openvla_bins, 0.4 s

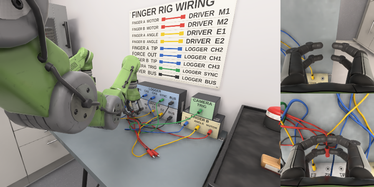R -47 111 724, -1 95 32, -76 -22 61, 0, tips 19 -7 130, 18 5 131, -18 10 129, -18 -11 129. L -296 44 818, -1 95 32, -76 -22 61, 20, tips 18 18 131, 18 -18 130, -18 -19 131, -18 18 130. Base. Camera 370, 1 -95 -32

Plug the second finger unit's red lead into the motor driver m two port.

128 129 128 128 128 128 0 128 128 128 128 128 128 128 128 128 128 128 128 128 129 128 128 128 128 40 128 128 128 128 128 128 128 128 128 128 128 128 128 128 128
